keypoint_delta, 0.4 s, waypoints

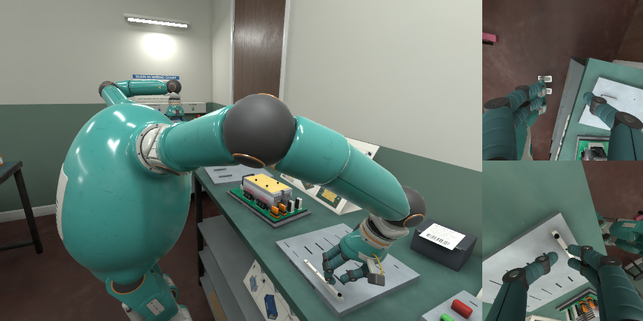R 234 417 439, -20 94 29, -97 -22 3, 14, tips 0 -16 146, 12 15 146, -12 15 146. L -328 263 1218, 0 100 -1, 83 1 56, 62, tips 0 41 146, 12 -38 146, -12 -38 146. Base. Camera 482, 1 31 95, 100 -2 0

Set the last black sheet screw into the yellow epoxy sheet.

R502503486505501500496499500t500500500i500499501m500500500 L500500500t500499500i500500500m500500500 B500500500
